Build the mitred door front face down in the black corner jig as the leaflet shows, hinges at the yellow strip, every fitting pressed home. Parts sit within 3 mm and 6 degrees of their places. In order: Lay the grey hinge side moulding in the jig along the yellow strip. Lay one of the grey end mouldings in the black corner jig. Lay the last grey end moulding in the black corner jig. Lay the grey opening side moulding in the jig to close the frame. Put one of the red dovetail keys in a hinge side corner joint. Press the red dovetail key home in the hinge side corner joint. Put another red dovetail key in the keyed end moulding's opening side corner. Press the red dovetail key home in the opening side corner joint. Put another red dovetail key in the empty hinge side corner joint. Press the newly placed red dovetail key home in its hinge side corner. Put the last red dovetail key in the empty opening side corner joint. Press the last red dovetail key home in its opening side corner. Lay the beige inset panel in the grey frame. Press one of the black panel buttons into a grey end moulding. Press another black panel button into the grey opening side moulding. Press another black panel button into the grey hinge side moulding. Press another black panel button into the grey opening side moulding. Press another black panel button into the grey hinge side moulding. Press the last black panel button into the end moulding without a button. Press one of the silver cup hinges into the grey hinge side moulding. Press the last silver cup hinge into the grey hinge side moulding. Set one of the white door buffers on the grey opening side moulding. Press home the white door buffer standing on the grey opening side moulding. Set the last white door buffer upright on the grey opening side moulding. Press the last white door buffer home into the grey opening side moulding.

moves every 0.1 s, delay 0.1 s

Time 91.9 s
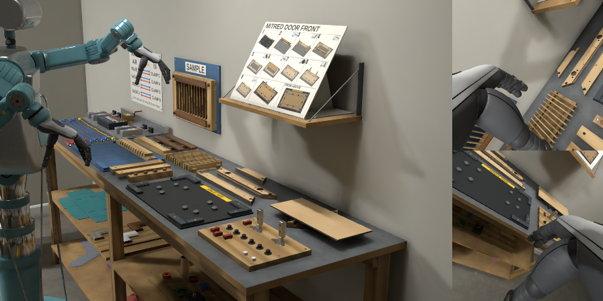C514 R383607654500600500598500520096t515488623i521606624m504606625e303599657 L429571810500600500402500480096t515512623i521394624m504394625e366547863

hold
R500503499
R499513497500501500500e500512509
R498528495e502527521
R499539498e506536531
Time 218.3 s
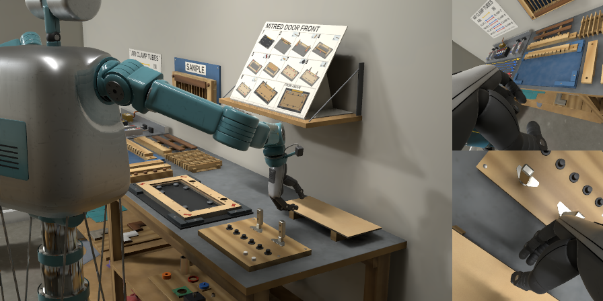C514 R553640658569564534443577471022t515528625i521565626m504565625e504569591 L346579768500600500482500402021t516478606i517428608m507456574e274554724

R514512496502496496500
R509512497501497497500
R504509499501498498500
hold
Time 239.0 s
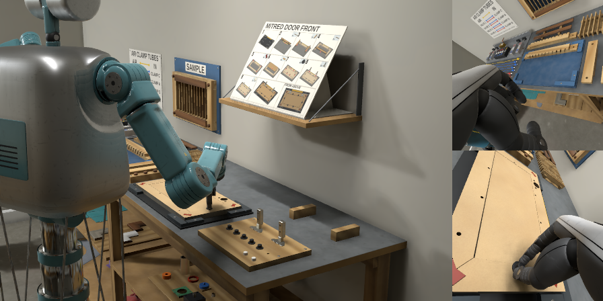C514 R485653688498600500500500600001t515535624i516556625m507545563e475606594 L346579768500600500482500402021t516478606i517428608m507456574e274554724

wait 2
R500503499t501507498i501494498
R500499500t500499500i500499500
R500491500i500501500
R501483498500501500500t500498500i500501500
R506480489500506500500t500498500i500502500
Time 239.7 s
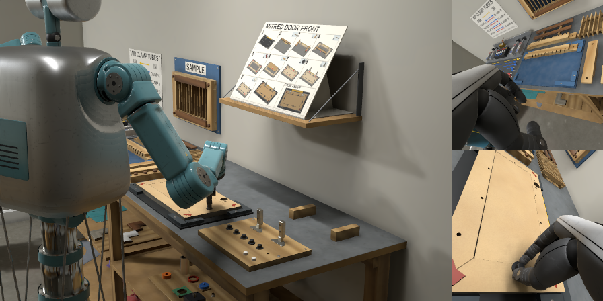C514 R485651688497600499500501600003t515533625i516558626m507545563e476606594 L346579768500600500482500402021t516478606i517428608m507456574e274554724

R511484477500511500500t500494500i499508500m500499504
R518492463500518500500t500494500i499509500e485493466
R523499452500523499500m500499508e475493459
R526502446499526499500m500500505e470493459
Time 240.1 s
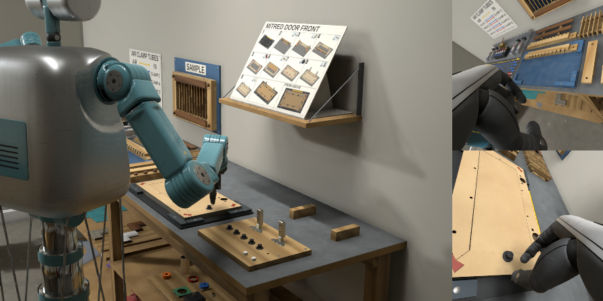C514 R490645679497600500515500599009t515529625i515563625m507544565e474603585 L346579768500600500482500402021t516478606i517428608m507456574e274554724

R526503445499526499500m500500504
R527503446499527499500m500500502
R527503446499527499500m500500502
R526503446499527499500m500500502
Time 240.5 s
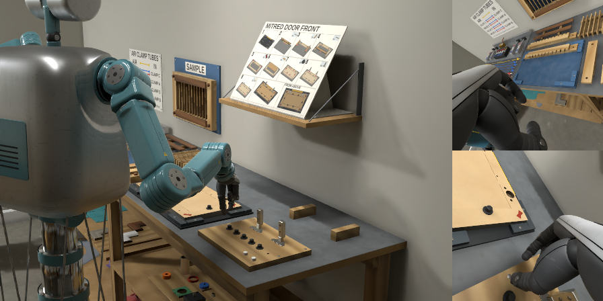C514 R501646657498600500550500586013t515527624i515567626m507544571e461600569 L346579768500600500482500402021t516478606i517428608m507456574e274554724

R526503445499526499500m499500502
R526504446499526499500m499500502
R525504447500526500500
R523503453500523500500
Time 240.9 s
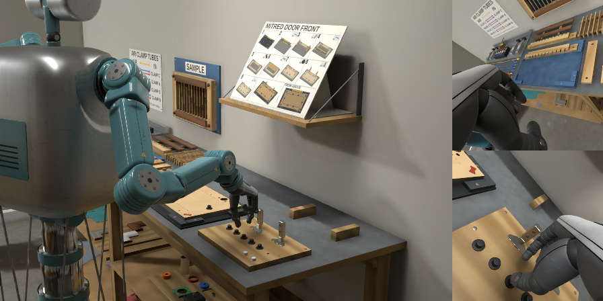C514 R512647634499600500579500561013t515527624i515567626m506544573e448598562 L346579768500600500482500402021t516478606i517428608m507456574e274554724

R519504460499519499500m500500501
R513508473499513499500
R508511484499508500500
R504508493499504500500
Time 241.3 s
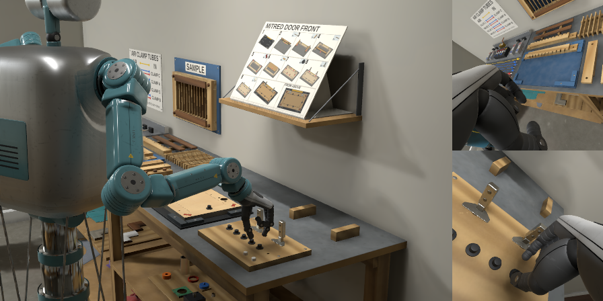C514 R520649617500600501593500537013t515527624i515567626m506543574e441598562 L346579768500600500482500402021t516478606i517428608m507456574e274554724

hold
hold
hold
R500508501t500505500i500494500
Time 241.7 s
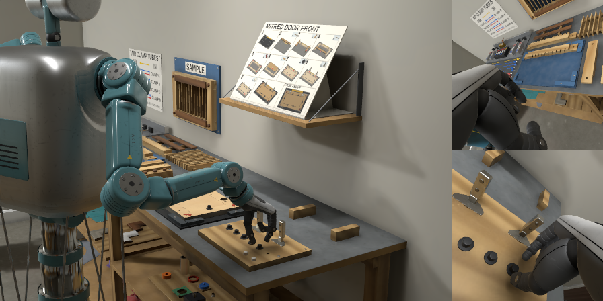C514 R521651615500600500594500534013t515527624i515567626m506543574e441599563 L346579768500600500482500402021t516478606i517428608m507456574e274554724

R500514501
R500511501t500505500i500494500
Rt500505500i501494500
Rt500505500i501494500
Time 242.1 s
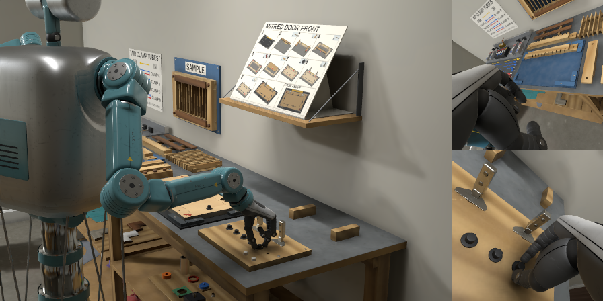C514 R521654616500600500594500534006t515532625i515561626m506543574e440600564 L346579768500600500482500402021t516478606i517428608m507456574e274554724

Rt500505500i501494500
R499501500t500501500i501495500
Rt501505498i501494498m500500499
R499501500500500500500t501510496i502489495m500500497
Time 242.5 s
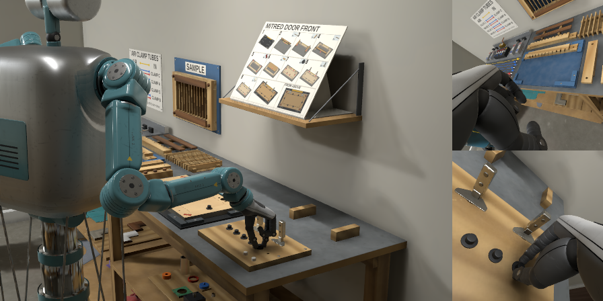C514 R521654616500600500594500534002t515534625i516558627m506543574e440601564 L346579768500600500482500402021t516478606i517428608m507456574e274554724

Rt501514495i502486494
Ri502487495m500500497
R500494500m500500497
R500483500m500500497
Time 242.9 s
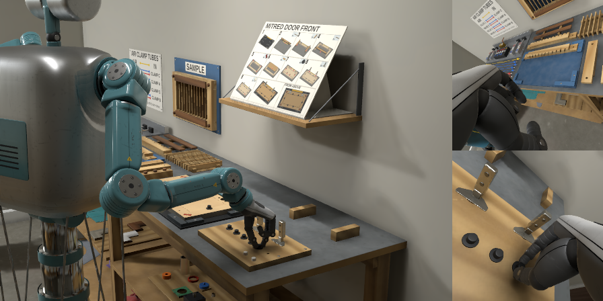C514 R521654616500600500594500534000t515535624i516557625m506544571e440601564 L346579768500600500482500402021t516478606i517428608m507456574e274554724

R497476505500499500500m500500497
R489477515500498500500
R480485528500497500500t502513496m500500497
R471494540500496500500
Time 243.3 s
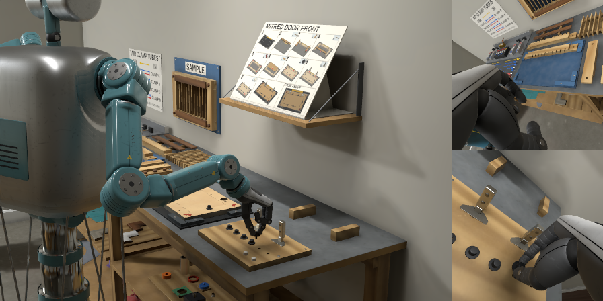C514 R518646620500600500593500536000t515535624i516557625m506544568e440599563 L346579768500600500482500402021t516478606i517428608m507456574e274554724

R465499548500495500500
R463500550500494500500m500500497
R463501550500494501500
R463501550501494501500
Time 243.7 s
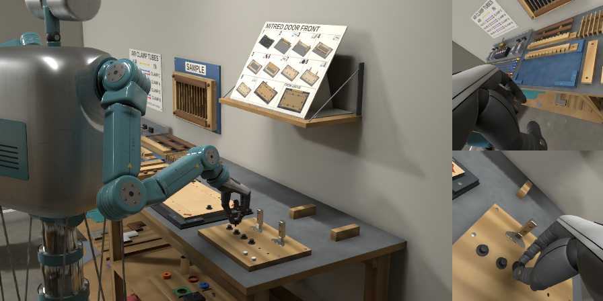C514 R503645639500600500590500543000t515535624i516557626m506544565e437606571 L346579768500600500482500402021t516478606i517428608m507456574e274554724

R463501551501494500500m500501498e504513523
R463501551500494500500e506513525
R463501550500494501500e510513528
R463501550500494501500e510513531
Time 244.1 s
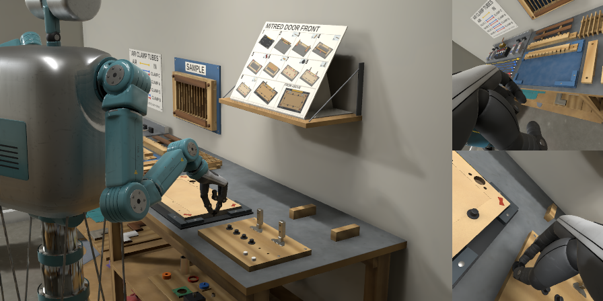C514 R488645661500600500587500550001t515535624i516557626m506545563e437613582 L346579768500600500482500402021t516478606i517428608m507456574e274554724

R463501550500494500500e515511533
R463500551501494501500e515510536
R463500550501494501500e517508539
R463501549500494501500e517506542
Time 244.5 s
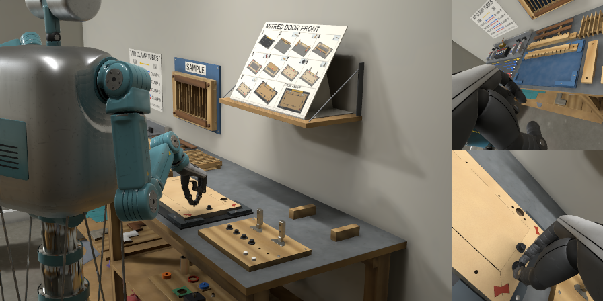C514 R472646682500600500582500557001t515535624i516557626m506545562e442618596 L346579768500600500482500402021t516478606i517428608m507456574e274554724

R466501546500495500500e518503542
R470501541500495501500e516500540
R477503531500496501500e512499531
R485509520e508499518
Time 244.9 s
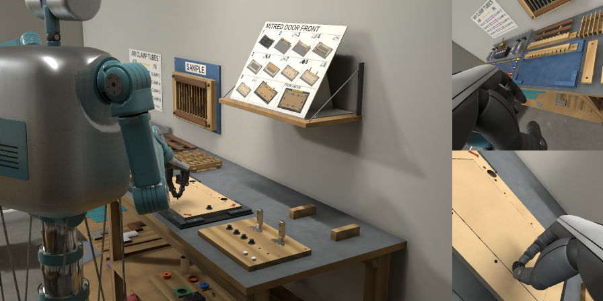C514 R458646700500600499578500563001t515535624i516557626m506545562e449619613 L346579768500600500482500402021t516478606i517428608m507456574e274554724

R492510511e506499508
hold
R499501501501499500500
hold
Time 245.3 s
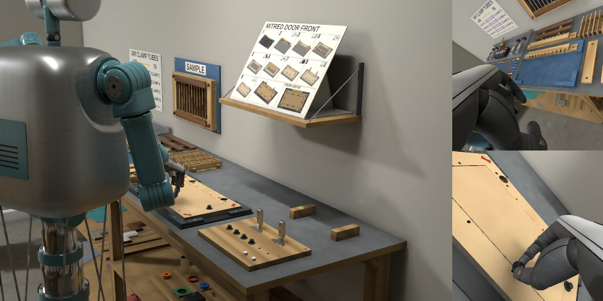C514 R455649704500600500577500564001t515535624i516557626m506545562e451619619 L346579768500600500482500402021t516478606i517428608m507456574e274554724

hold
R500502499500500501500
R500503498501500502500
R501505499
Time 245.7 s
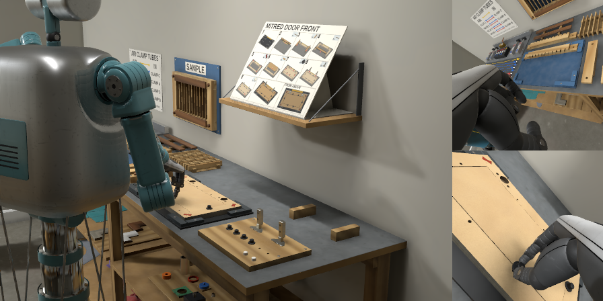C514 R455649704499600500577500564001t515535624i516557626m506545562e452619618 L346579768500600500482500402021t516478606i517428608m507456574e274554724

R501507500
R500507500t503513496
R500506500
R500507499
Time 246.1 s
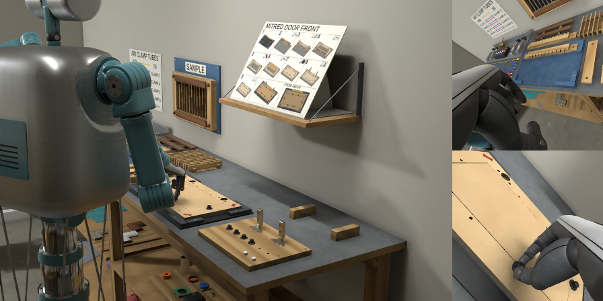C514 R455652704498600501577500564001t516535624i516557626m506545562e451619617 L346579768500600500482500402021t516478606i517428608m507456574e274554724

R499508499
R499508499
R499508499
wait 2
R500503499t501507498i501494498
